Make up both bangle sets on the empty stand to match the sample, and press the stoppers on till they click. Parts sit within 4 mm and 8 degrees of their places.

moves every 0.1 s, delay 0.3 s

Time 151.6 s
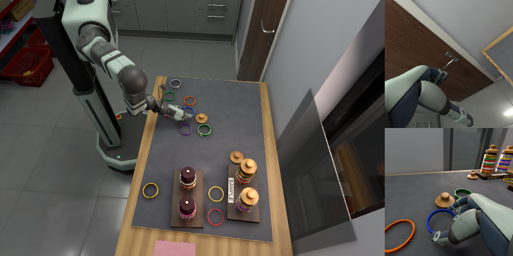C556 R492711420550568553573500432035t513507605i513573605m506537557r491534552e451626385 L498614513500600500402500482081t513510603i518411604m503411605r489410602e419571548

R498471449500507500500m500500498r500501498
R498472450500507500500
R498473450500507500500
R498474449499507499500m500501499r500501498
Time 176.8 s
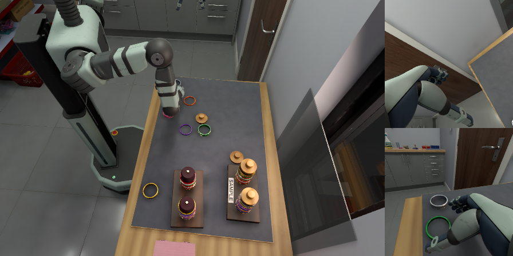C556 R471707447447569550570501572081t512491603i518588604m503587605r490588602e472613402 L497614472500600500401500483081t513510603i518411604m503411605r489410602e419571508

hold
R500499500
hold
Rm500499500
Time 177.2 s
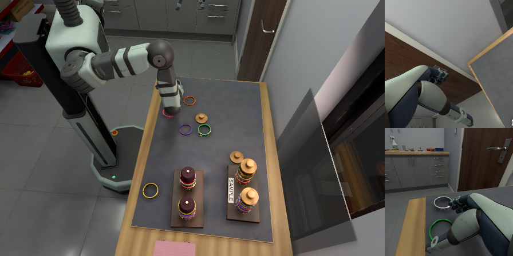C556 R471708449446568550567500574081t512491603i518588604m503587605r490588602e472615404 L497614472500600500401500483081t513510603i518411604m503411605r489410602e419571508

Ri498500500m500488499r500494501
Rt501499500i497501500m500466489r500469496
Rt500498500i496501500m501455470r501452477
Rm502464461r502455457
Ri498500500m502482469r503476461
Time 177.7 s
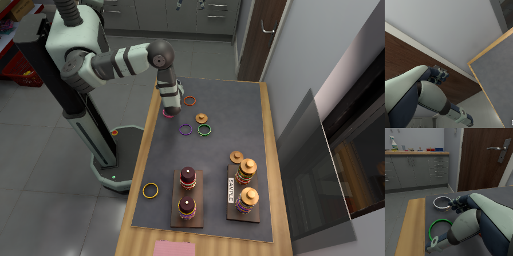C556 R471708449446568550567500574081t512491603i517588604m503584605r490587603e472615403 L497614472500600500401500483081t513510603i518411604m503411605r489410602e419571508

Rm501495485
Rm500499495r500499492
Rm500500498r500500496
R499510501t500508501i500496501r500501497
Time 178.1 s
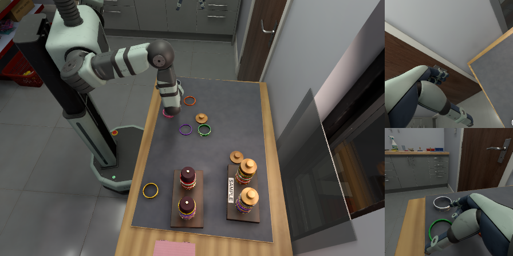C556 R471708449446568550568500574061t512489603i513588604m505538568r492534565e472615403 L497614472500600500401500483081t513510603i518411604m503411605r489410602e419571508

R499528501t500511501i500493501
R500531501t500513501i500490501
R500518500t500512500i500490500
R499504500499500499500t500506500i500490500
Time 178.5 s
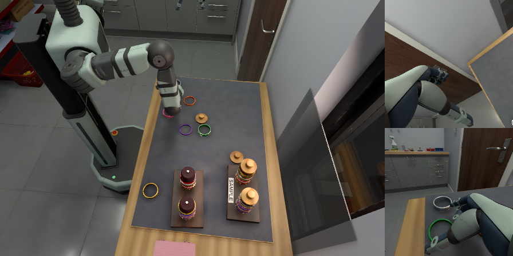C556 R471709449446568550568500574059t512491604i513588604m505537563r492533557e473617403 L497614472500600500401500483081t513510603i518411604m503411605r489410602e419571508

Rt498507500i499494500
Rt498508500i499493500
Ri499493500
hold
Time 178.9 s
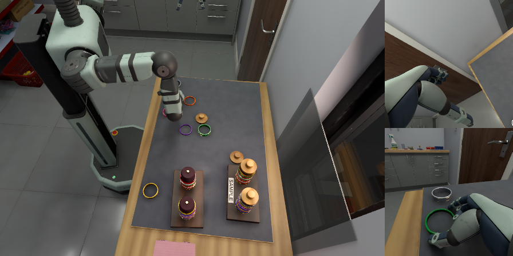C556 R471717449446567550567500574044t515501604i514578605m505537562r492534556e474624403 L497614472500600500401500483081t513510603i518411604m503411605r489410602e419571508

Rr500500499
R498495499500502500500t498509500i500490500m500500498r500500498
R499484497500504500500t498512500i500486500m500500497r500500497
R503473488500508500500t500512500i501488500
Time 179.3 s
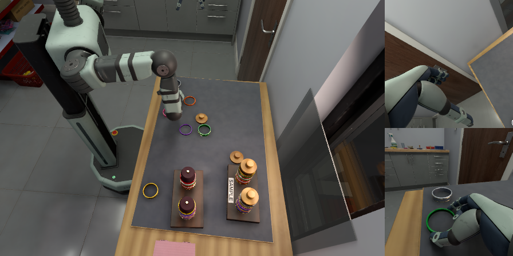C556 R471717449446568550568500574038t515505604i513575605m505537562r492534556e474624403 L497614472500600500401500483081t513510603i518411604m503411605r489410602e419571508

R508469472499513500500t501513500i501488500m500500497r500500498e493473483
R512472459500517500500r500500498e491474471
R515476452500519500500t501513499m500500497r500500498e488479459
R517479449500519500500e483480451
